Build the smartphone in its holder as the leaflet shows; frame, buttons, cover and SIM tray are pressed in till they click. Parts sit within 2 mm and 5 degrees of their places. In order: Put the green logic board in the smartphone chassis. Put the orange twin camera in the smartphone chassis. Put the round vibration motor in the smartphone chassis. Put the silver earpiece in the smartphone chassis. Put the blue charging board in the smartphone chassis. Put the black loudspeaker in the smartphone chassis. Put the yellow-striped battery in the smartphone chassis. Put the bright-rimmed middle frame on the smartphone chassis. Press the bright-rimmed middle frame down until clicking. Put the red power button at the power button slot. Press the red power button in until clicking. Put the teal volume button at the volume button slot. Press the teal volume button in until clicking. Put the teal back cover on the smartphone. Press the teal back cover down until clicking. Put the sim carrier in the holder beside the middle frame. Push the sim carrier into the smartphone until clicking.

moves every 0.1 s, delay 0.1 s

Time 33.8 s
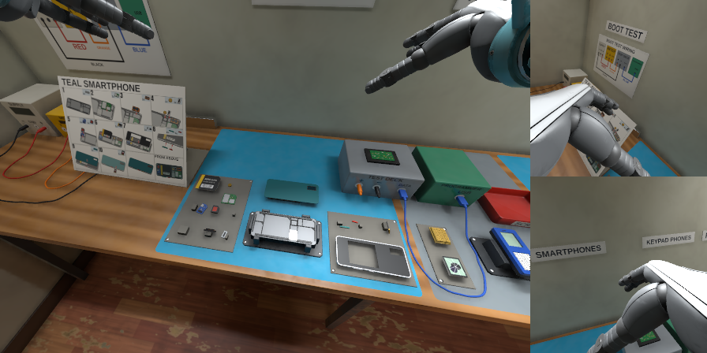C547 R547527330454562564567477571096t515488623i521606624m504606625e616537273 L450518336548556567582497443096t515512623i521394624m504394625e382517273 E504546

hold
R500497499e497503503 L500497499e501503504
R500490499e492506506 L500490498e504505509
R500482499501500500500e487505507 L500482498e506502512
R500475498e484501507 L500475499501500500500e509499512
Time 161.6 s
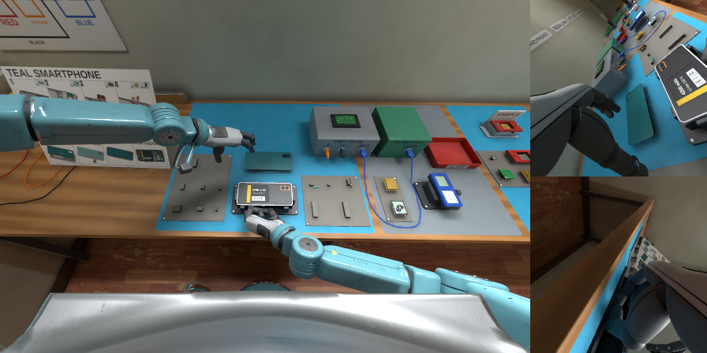C558 R497646312501553585400497504000t518537605i519552607m507543567e588605251 L478623345507597523407514467088t515505625i521402626m504402625e398546293 E500558

R500502497m500501498
R500501496
R500501496
R500499497
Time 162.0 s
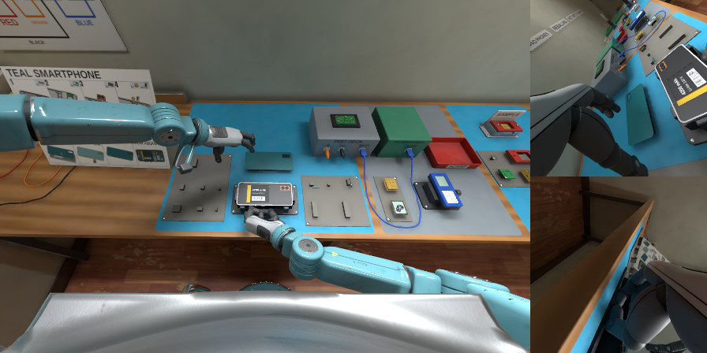C558 R497646311501553585400497504000t518537605i519552607m507544565e588606250 L478623345507597523407514467088t515505625i521402626m504402625e398546293 E500558

R500498496
R500497495i500497499
R500497495t500501500i500498500m500500502
R500497494
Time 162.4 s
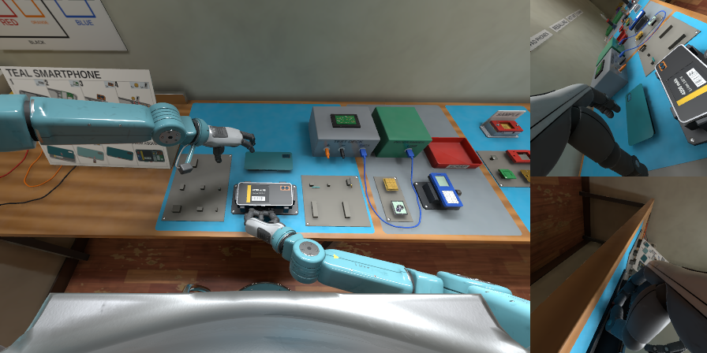C558 R497646309501553585400497504000t518537605i519551607m507544564e589606250 L478623345507597523407514467088t515505625i521402626m504402625e398546293 E500558

R499498495t500502500i500498499m500500503
hold
hold
Rt501503499
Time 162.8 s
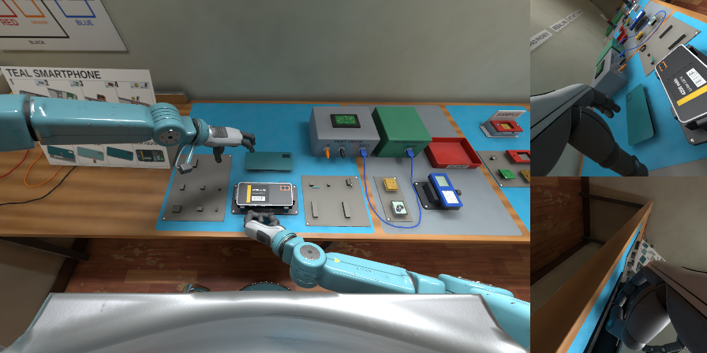C558 R497645308501553585400497504000t517537606i519551608m507544567e589606249 L478623345507597523407514467088t515505625i521402626m504402625e398546293 E500558

Rm500500501
R502496498
R505489496500501500500
R514485495500504500500e512496497
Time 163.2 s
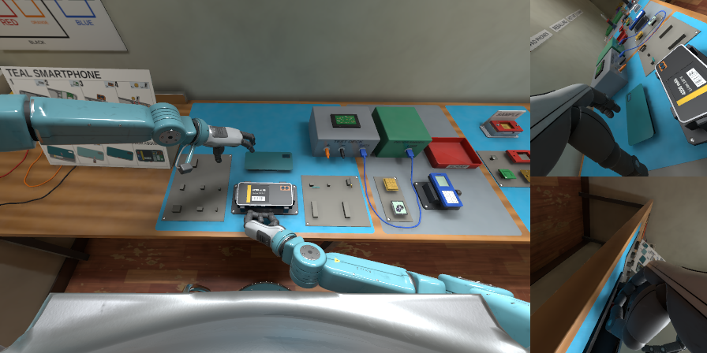C558 R497644307501553585400497504000t518537606i519551608m507544568e589606249 L478623345507597523407514467088t515505625i521402626m504402625e398546293 E500558

R526487497499510500500e515496491
R534490500499514501500
R536492502499516501500
R535494504499517501500
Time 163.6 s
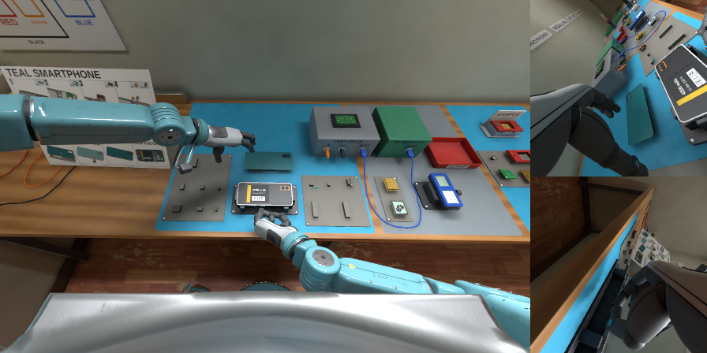C558 R507639306511554583401496516000t518538606i519551608m507544568e595604245 L478623345507597523407514467088t515505625i521402626m504402625e398546293 E500558

R532495505498518501500i501497498
R530496506498518500500
R527497506499517500500
R525498508499517501500e496502495
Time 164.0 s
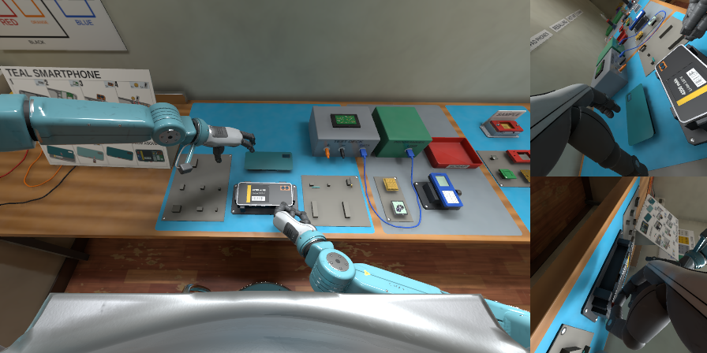C558 R522636308531556576409496540000t518537606i520551608m507544568e597603239 L478623345507597523407514467088t515505625i521402626m504402625e398546293 E500558

R522499509499517501500t500502499e493503498
R520500511499517500500e489505499
R518501511499517500500e486507499
R516502512500518501500e484508501
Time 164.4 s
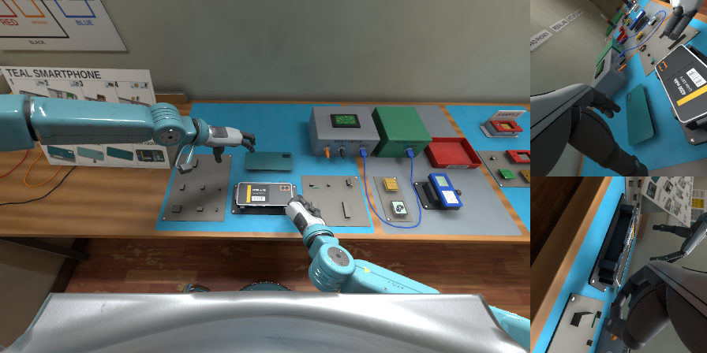C558 R532636311548558566421496562000t518537606i520551608m507544568e595605237 L478623345507597523407514467088t515505625i521402626m504402625e398546293 E500558

R514502513500518501500
R513502515499517501500
R513502515499517501500
R513503515500517500500
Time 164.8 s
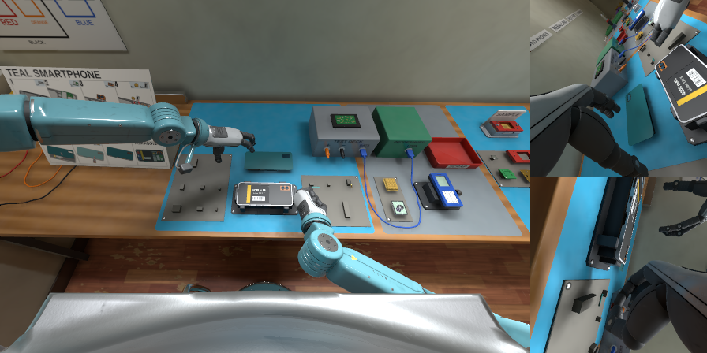C558 R539637316562559551440495580000t518537606i520551608m507544568e588608238 L478623345507597523407514467088t515505625i521402626m504402625e398546293 E500558

R513503515500517500500
R513503514500517501500
R513503514499516501500
R512505513499515501500
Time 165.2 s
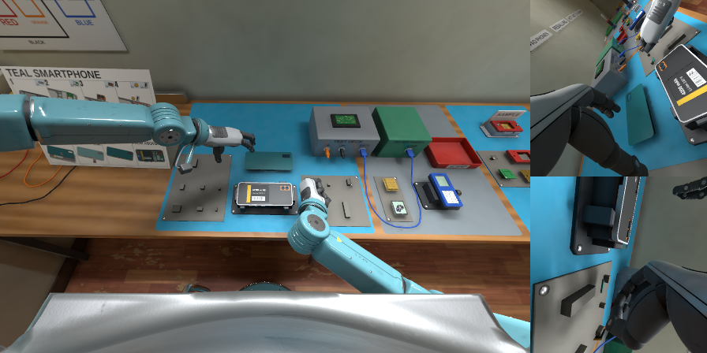C558 R545638322573560533462495592000t518537606i520551608m507544568e579610241 L478623345507597523407514467088t515505625i521402626m504402625e398546293 E500558

R510509511500514500500
R507512507500512500500
R504512505500510500500
R502510503500507500500
